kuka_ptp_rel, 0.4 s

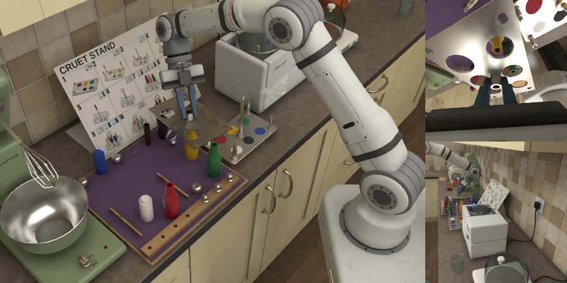R joints 39 42 78 17 91 29, 514 -280 195, -20 53 -83, -95 -32 2, 19. Torso joints 580. Base. Camera 449 650 1011, 0 -71 -70, -100 -1 1

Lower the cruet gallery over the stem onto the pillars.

PTP_REL {A1 5.26, A2 -4.83, A3 7.50, A4 4.95, A5 -6.44, A6 7.88}
GRIP(0.1)
